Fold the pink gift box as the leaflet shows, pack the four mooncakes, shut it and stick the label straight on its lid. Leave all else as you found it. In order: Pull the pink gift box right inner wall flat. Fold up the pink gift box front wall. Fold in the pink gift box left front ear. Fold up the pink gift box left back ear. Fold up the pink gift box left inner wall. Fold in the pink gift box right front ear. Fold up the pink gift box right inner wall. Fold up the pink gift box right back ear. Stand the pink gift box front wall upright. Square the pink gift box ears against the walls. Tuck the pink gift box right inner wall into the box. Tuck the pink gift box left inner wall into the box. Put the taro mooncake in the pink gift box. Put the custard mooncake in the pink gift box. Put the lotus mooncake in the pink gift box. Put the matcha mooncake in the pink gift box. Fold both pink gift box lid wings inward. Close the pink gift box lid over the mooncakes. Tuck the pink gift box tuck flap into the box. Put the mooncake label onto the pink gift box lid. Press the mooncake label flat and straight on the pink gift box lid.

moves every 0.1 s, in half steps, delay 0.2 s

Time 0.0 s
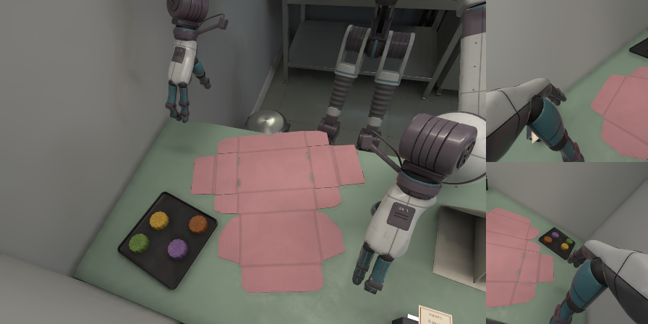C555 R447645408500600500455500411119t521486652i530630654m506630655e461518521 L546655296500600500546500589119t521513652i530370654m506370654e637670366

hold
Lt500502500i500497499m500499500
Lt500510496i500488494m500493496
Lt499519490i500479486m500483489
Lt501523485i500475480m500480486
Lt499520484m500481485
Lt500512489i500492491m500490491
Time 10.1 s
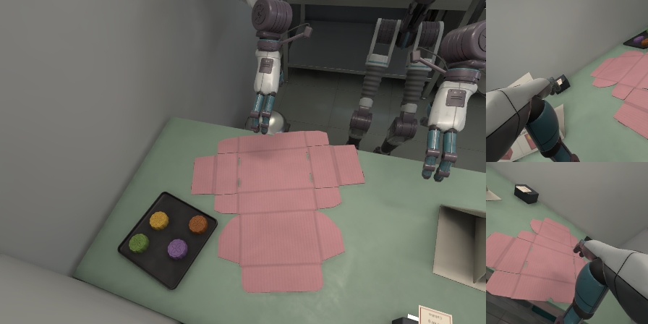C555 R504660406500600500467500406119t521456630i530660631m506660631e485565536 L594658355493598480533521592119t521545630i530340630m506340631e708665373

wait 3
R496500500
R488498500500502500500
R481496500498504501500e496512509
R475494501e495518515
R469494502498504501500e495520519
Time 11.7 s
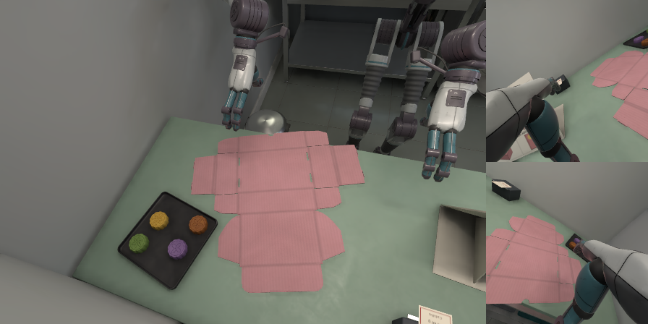C555 R484656407498600495460495408119t521456630i530660631m506660631e483576545 L594658355493598480533521592119t521545630i530340630m506340631e708665373

R438502505497506499500e491554517
R440508506498506501500e492556514
R444510504497504499500e493556511
R446512500499504498500e490566503
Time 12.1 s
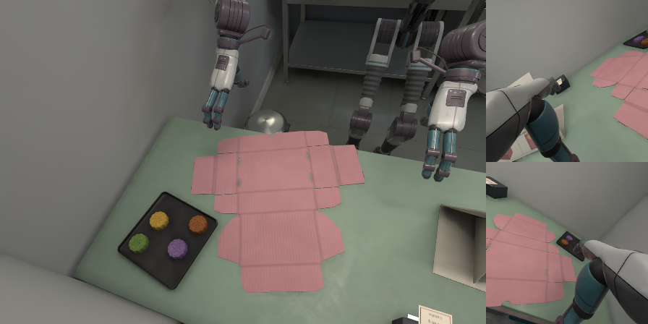C555 R472656408499600493456493410119t521456630i530660631m506660631e481587549 L594658355493598480533521592119t521545630i530340630m506340631e708665373

R447514497499502498500e491566501
R452520494499500498500e491566494
R456522489499500498500e491566489
R463524485501498497500
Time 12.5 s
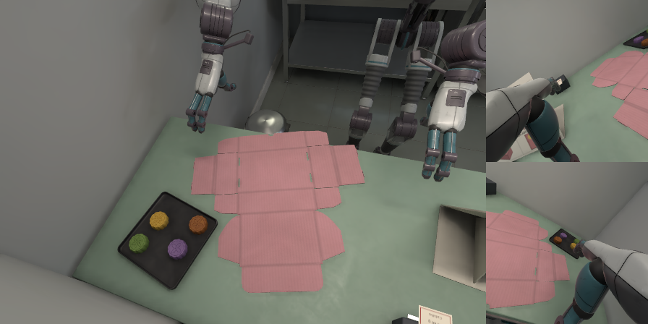C555 R460659408500600491455493411119t521456630i530660631m506660631e480600551 L594658355493598480533521592119t521545630i530340630m506340631e708665373

R469526479501496497500
R475524473501496497500e492562467
R480524467501494497500e492554460
R485522460501492497500e494552459
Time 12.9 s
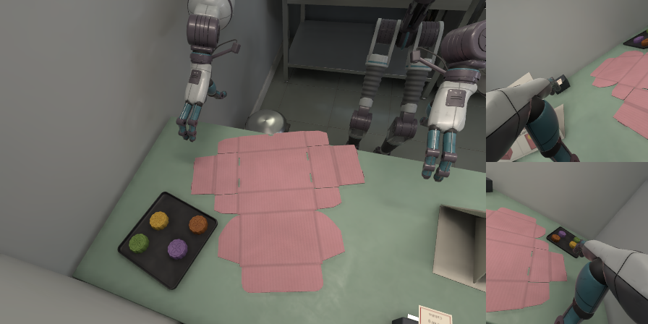C555 R453663404503600491456494410119t521456630i530660631m506660631e478613547 L594658355493598480533521592119t521545630i530340630m506340631e708665373

R490522457501492497500e494548452
R494522452502490499500e496546447
R500516449500488500500e496540444
R505514446500488500500e497534441
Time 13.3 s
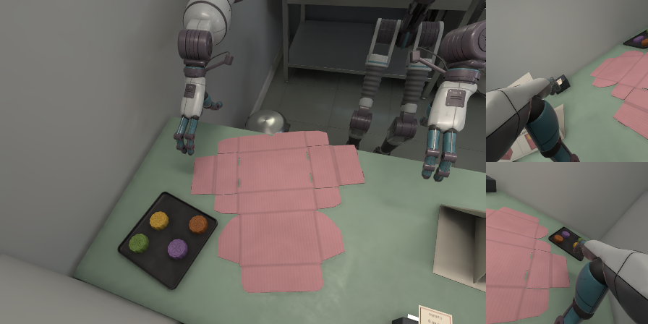C555 R450668396506600492461495408119t521456630i530660631m506660631e476625538 L594658355493598480533521592119t521545630i530340630m506340631e708665373

R508508444500488500500e498528438
R513502441501486502500e498522436
R516500441501484502500e501518439
R518498440501486502500e501512436
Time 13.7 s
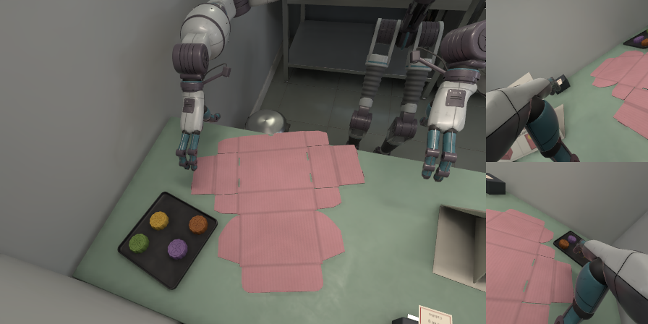C555 R451670384507600494470496405119t521456630i530660631m506660631e476632525 L594658355493598480533521592119t521545630i530340630m506340631e708665373

R517494443501486502500e502508438
R518492445502486503500e503504440
R519488446500486504500e504500444
R520484448500488504500e505496446
